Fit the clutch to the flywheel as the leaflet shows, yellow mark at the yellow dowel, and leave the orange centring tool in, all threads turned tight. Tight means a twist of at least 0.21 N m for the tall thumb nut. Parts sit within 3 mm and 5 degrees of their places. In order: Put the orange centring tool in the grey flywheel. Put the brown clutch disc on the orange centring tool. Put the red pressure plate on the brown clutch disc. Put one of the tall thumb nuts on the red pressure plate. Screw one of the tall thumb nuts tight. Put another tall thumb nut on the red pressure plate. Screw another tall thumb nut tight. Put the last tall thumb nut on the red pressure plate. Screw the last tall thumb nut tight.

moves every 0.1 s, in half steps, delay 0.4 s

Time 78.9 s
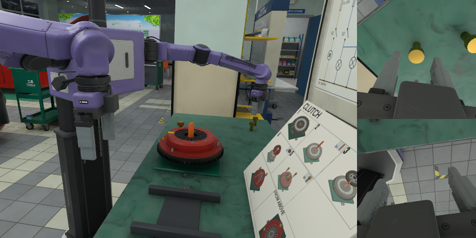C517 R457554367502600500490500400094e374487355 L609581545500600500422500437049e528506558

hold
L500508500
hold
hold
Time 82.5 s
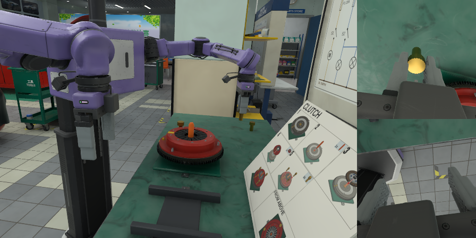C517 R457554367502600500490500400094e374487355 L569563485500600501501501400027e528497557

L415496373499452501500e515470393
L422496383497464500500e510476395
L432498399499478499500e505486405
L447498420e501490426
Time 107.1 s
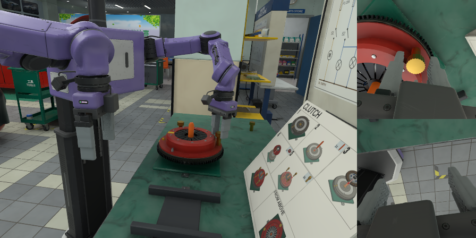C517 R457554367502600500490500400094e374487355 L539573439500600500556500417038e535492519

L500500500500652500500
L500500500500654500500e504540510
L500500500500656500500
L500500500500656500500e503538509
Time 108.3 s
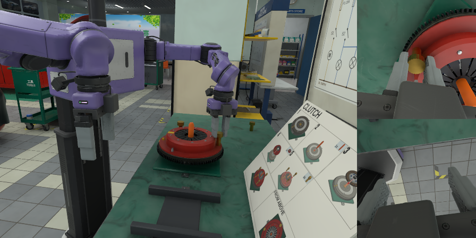C517 R457554367502600500490500400094e374487355 L539573439500600500401500488027e536504522

L501500501500656500500
L501500501500656500500e497530503
L503500500500656500500
L503500500500656500500e496532501
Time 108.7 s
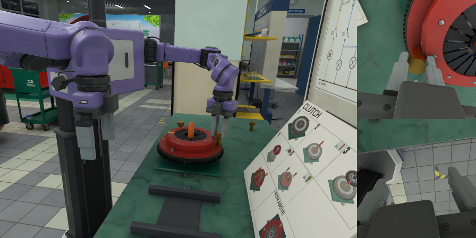C517 R457554367502600500490500400094e374487355 L539573439500600500424500565027e536509522

L503500500500656500500
L503500500500656500500e494532500
L503500500500656500500
L503500500500648500500e494528500
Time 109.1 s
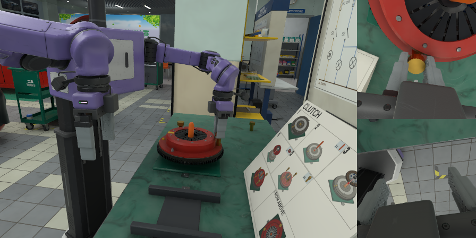C517 R457554367502600500490500400094e374487355 L539573439500600500498500600027e536513523

L500500500500610500500
hold
L500500503
L500500503500512500500
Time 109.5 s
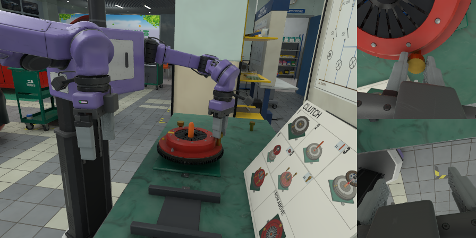C517 R457554367502600500490500400094e374487355 L539573439500600500572500569027e535517523

L501500501500506500500
hold
hold
hold
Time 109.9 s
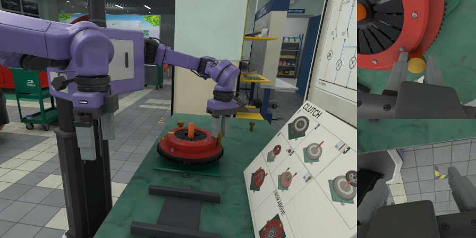C517 R457554367502600500490500400094e374487355 L539573439500600500592500539027e535520523

L501500501500502500519
hold
hold
hold
L499496499
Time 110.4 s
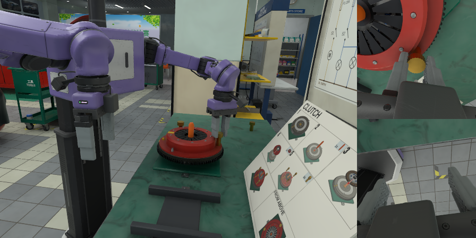C517 R457554367502600500490500400094e374487355 L539573439500600500593500538027e535520523

L500478500
L503458506500494500503
L519448531500466500500
L539450560500436500500e504466555
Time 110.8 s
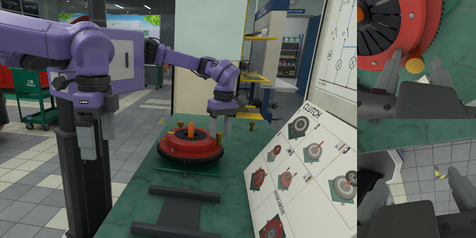C517 R457554367502600500490500400094e374487355 L539573439500600500593500537046e535520523

L557464584500408500500e499468579
L568476598500396500500e493472590
L571488604500390500500e489474589
L572494605500388500500e485476585
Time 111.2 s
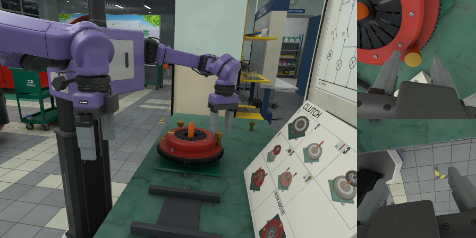C517 R457554367502600500490500400094e374487355 L540567441500600500590500544049e535517524

L571496604500386500500e481478583
L571498607501386501500e478482578
L571500607501386501500e477486570
L572502608501388501500
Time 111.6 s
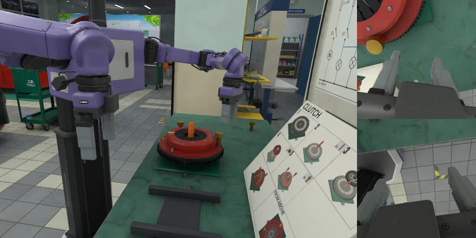C517 R457554367502600500490500400094e374487355 L551563456500600499554500584049e535512536

L572504605501388499500
L572506605501388499500
L572508605501386499500
L572508605500386500500
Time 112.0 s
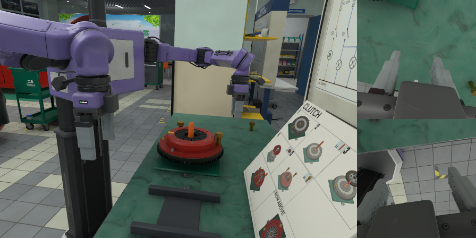C517 R457554367502600500490500400094e374487355 L562563472500600500495500600049e532509549

L571512607500386500500
L571516607500388500500e481502529
L571520604500388500500
L570526603501388501500
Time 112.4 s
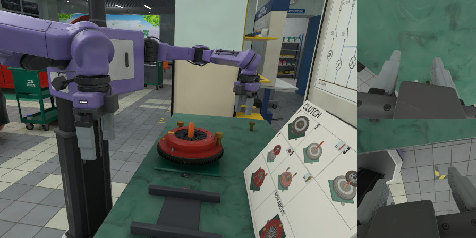C517 R457554367502600500490500400094e374487355 L573564488500600500439500579049e528507558

L568532601500388500500
L567542597501392499500
L557554587501416499500
L546560570501444499500
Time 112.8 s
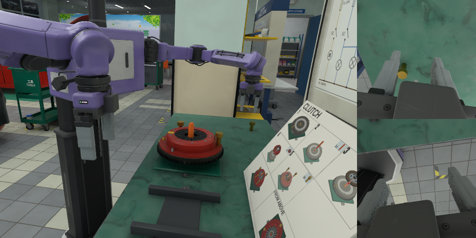C517 R457554367502600500490500400094e374487355 L583566503500600500407500537049e525506563

L531558548
L518550527
L508532511
hold
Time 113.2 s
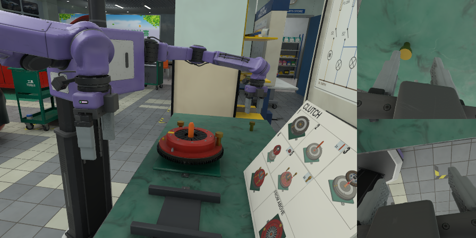C517 R457554367502600500490500400094e374487355 L594573519499600500403499476049e524507564

hold
hold
hold
L499514501
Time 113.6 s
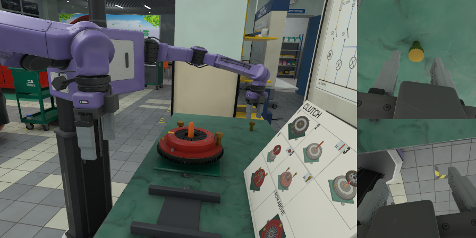C517 R457554367502600500490500400094e374487355 L597581524500600500405500469049e525508563

L497526503
L497536503
L499536501
L499532501
L500524500e501514496
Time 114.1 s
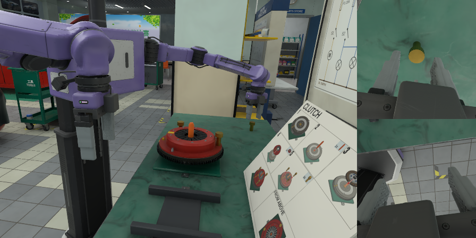C517 R457554367502600500490500400094e374487355 L597582524500600500405500469049e525509562

L500514500
hold
hold
hold
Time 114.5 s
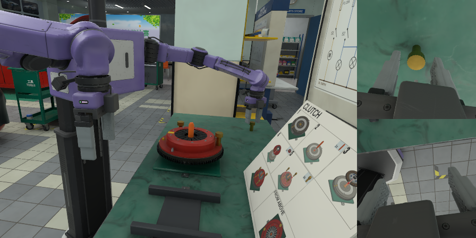C517 R457554367502600500490500400094e374487355 L597588524500600500405500469049e525510562

hold
L500500500499500499460
L500500500499500499460
L500500500500500500460
hold
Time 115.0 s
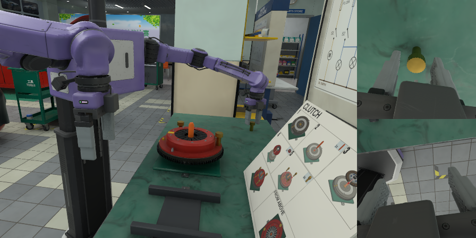C517 R457554367502600500490500400094e374488355 L597589524500600500405500469049e525511562

hold
hold
L500476500500498500500
L497450497500494500500
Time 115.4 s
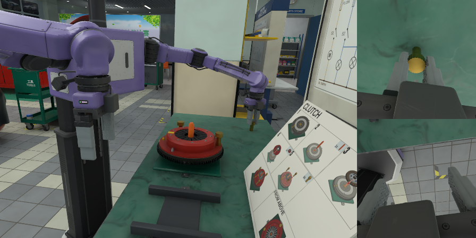C517 R457554367502600500490500400094e374488355 L597589524500600500405500469026e525511562

L490412490500486500500
L480386480500478500500
L464374466500470500500
L447376449499468501500
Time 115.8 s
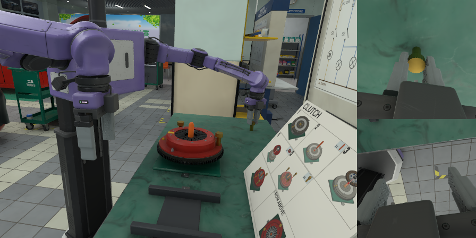C517 R457554367502600500490500400094e374488355 L597588524500600500405500468026e525511562

L430390431499466501500
L417406418499466501500
L408422408500464500500
L402436403501464501500e504490496
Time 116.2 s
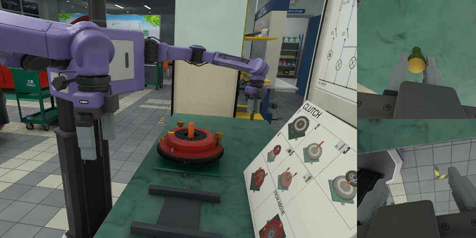C517 R457554367502600500490500400094e374487355 L594571521500600500409500458026e524507565

L398450398501464501500e509494492
L395462393500464503500
L394472391499464501500
L392478390499466501500
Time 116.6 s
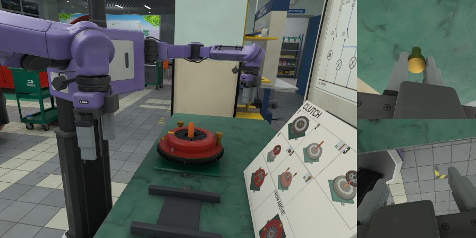C517 R457554367502600500490500400094e374487355 L582557508501600500419500442026e522503568

L389484390500466500500
L389488390500466500500e532490447
L389494390500464500500
L391496391499464501500
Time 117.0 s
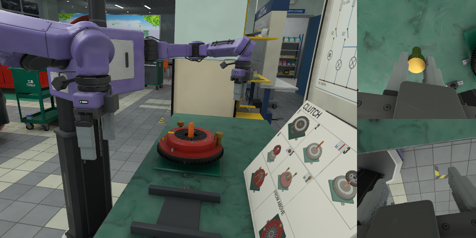C517 R457554367502600500490500400094e374487355 L566551492500600500432500427026e523502565

L391498391499464501500
L391498391499466501500e534482408
L391498391499466501500e529478398
L391500391499466501500e525480389
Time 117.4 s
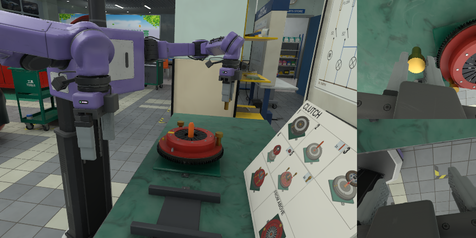C517 R457554367502600500490500400094e374487355 L549549475501600500446501416026e528500558

L392500390499464501500e518474381
L392500390500464500500e511472374
L392498390499464499500e501470367
L391500391499466499500e492470366
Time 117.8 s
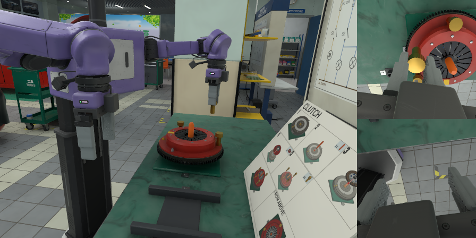C517 R457554367502600500490500400094e374487355 L532549458500600500463500407026e533497544

L392512393497466500500e483478368
L399526397499470501500e477490374
L419546417e479510395
L440564439499488501500e482528419
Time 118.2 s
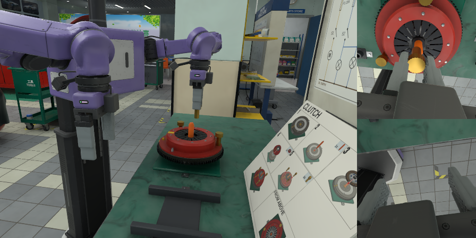C517 R457554367502600500490500400094e374487355 L516549441501600501481501402026e536492525

L464566463
L482556481
L493536493
L499520499
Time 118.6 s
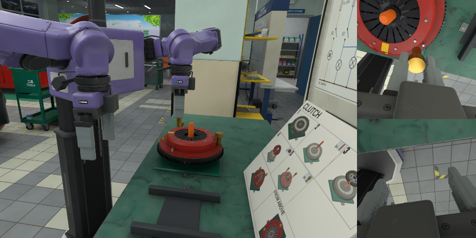C517 R457554367502600500490500400094e374487355 L501553426500600501496501400026e533490505

hold
hold
hold
hold
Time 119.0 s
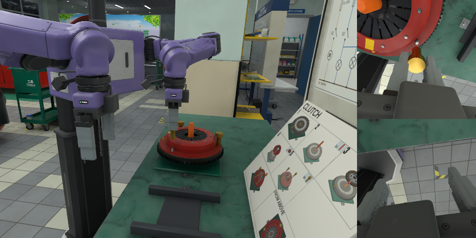C517 R457554367502600500490500400094e374487355 L497562423500600500497500400026e531494499

L501506499
L501514499
L501522499
L500528500
L501530501e501522499
L500528503
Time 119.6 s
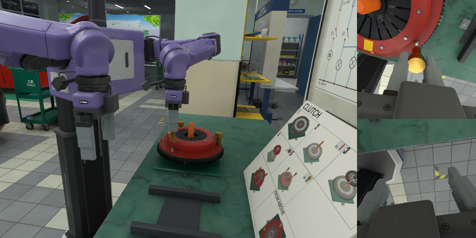C517 R457554367502600500490500400094e374487355 L498562423500600500497500400026e531495499

L499524501
L500522500
L500520500
L500516500
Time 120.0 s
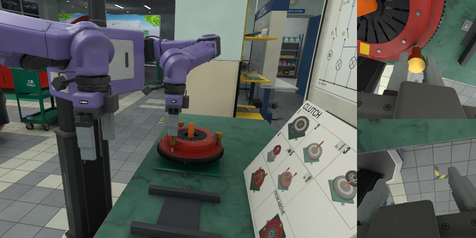C517 R457554367502600500490500400094e374487355 L498566423500600500497500400026e531497498

hold
L500506500
hold
hold
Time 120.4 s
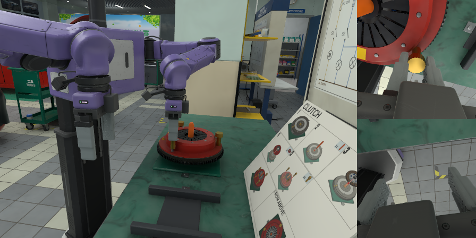C517 R457554367502600500490500400094e374487355 L498570423500600500497500400026e532499498

L501502499499548499504e501520501
L501502499499598499500
L501502499500638500500e504544510
L501502499500654500500e503546509
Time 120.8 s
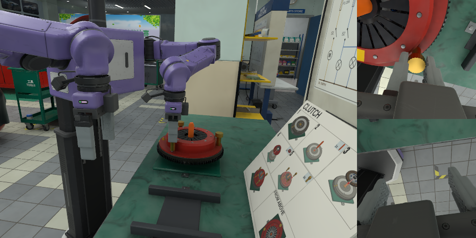C517 R457554367502600500490500400094e374487355 L498571423500600500497500400026e532500498

L501502499500660500500e501554510
L501502499500662500500
L500502500500664500500e497550506
L500502500500664500500
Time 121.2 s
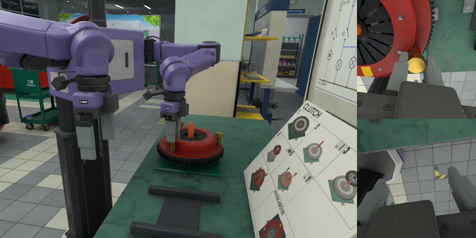C517 R457554367502600500490500400094e374487355 L498571423500600500461500408026e532503498

L500502500500664500500e496550507
L500502500500662500500
L501502501500662500500e491548503
L501502501500662500500e490548504
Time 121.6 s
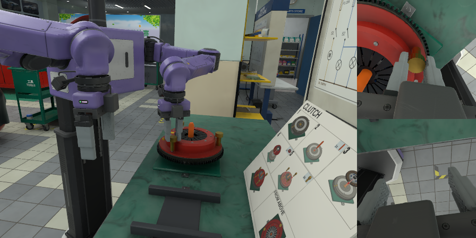C517 R457554367502600500490500400094e374487355 L498571423500600500402500480026e532510499

L501502501500664500500
L501502501500664500500e487546501
L503502500500662500500e486546500
L503502500500662500500e484548498
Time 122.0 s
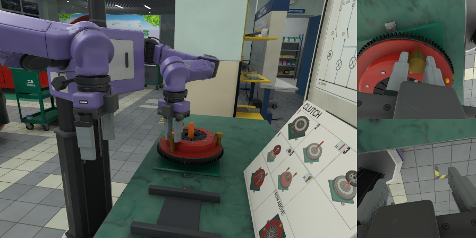C517 R457554367502600500490500400094e374487355 L498571423500600500421500562026e531517500

L503502500500662500500e483546500
L503502500500662500500e482544498
L503502500500662500500e482542498
L503502500500662500500e479544498
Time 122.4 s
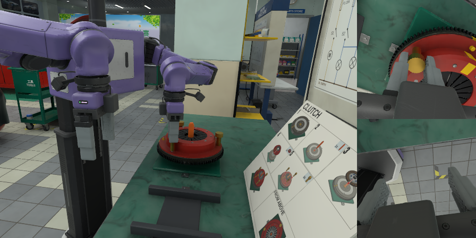C517 R457554367502600500490500400094e374487355 L498571423500600500486500599026e529524500

L503502500500662500500e477546497
L503502500500664500500
L503502500500664500500
L503502500500656500500
